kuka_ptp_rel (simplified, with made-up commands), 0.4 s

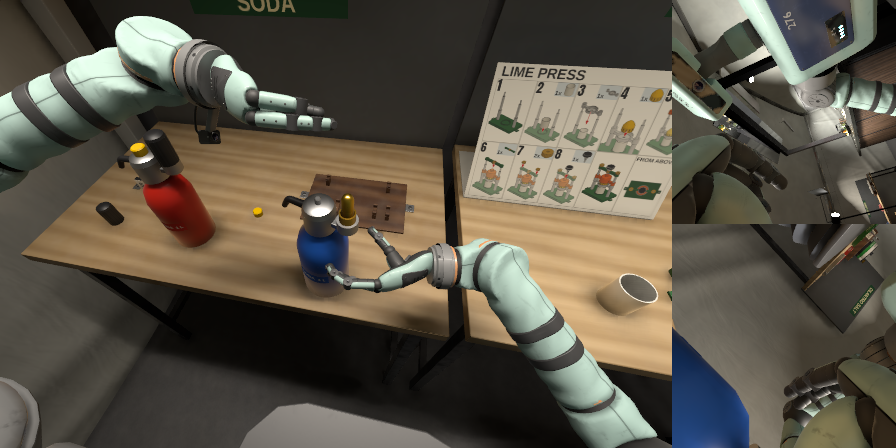R joints 29 24 -29 113 121 -64 -130, 395 53 179, 49 87 -3, -87 49 1, 81, tips 13 -10 103, 18 89 104, 3 89 105. L joints 66 76 -41 111 -24 67 24, 412 97 396, 29 -91 -29, 85 38 -36, 39, tips 13 -4 104, 13 -75 105, 5 -36 62. Torso joints 221. Base. Head 12 43. Camera 152 18 558, 60 15 -78, 21 -98 -3

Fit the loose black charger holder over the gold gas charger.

R: PTP_REL {A1 0.57, A2 -1.78, A3 -0.48, A4 -2.27, A5 0.08, A6 -0.32, A7 -2.31}
L: PTP_REL {A1 13.96, A2 19.02, A3 -3.90, A4 2.80, A5 2.41, A6 -11.89, A7 38.80}
L: GRIP(40.7)
